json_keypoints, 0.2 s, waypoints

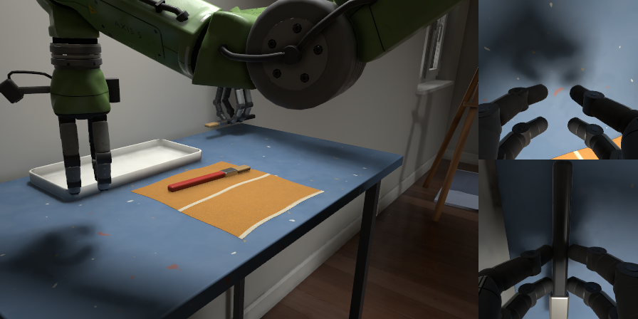R 602 -431 906, 1 0 -100, -98 18 -1, 11, tips 18 -11 146, 18 16 146, -18 15 146, -18 -13 146. L 470 213 948, -1 0 -100, 79 -61 -1, 21, tips 18 19 147, 18 -18 147, -18 -18 147, -18 18 147. Base. Camera 41 583 1148, 44 -84 -30, -88 -47 3
{"right": {"points": [601.4, -430.7, 1026.2, 617.6, -433.7, 906.3, 586.7, -428.2, 906.1], "thumb": [18.4, -11.0, 146.3], "index": [18.4, 16.4, 146.4], "middle": [-18.4, 14.8, 146.0], "ring": [-18.4, -12.7, 146.3]}, "left": {"points": [470.3, 212.7, 1067.6, 485.8, 200.7, 947.5, 453.5, 225.4, 947.7], "thumb": [18.4, 18.5, 147.0], "index": [18.4, -18.2, 146.8], "middle": [-18.4, -18.2, 146.8], "ring": [-18.4, 18.2, 146.8]}, "base": [0.0, 0.0, 0.000]}

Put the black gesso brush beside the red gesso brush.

{"right": {"points": [599.4, -430.1, 1036.1, 609.5, -431.8, 916.1, 589.8, -428.3, 916.1], "thumb": [18.4, 3.1, 140.1], "index": [18.4, -4.0, 137.5], "middle": [-18.4, -4.3, 138.0], "ring": [-18.4, 6.1, 137.4]}, "left": {"points": [470.1, 212.9, 1067.6, 485.9, 200.7, 947.5, 453.2, 225.7, 947.7], "thumb": [18.4, 18.6, 146.9], "index": [18.4, -18.6, 147.1], "middle": [-18.4, -18.6, 147.1], "ring": [-18.4, 18.6, 147.1]}, "base": [-0.1, 0.0, 0.000]}
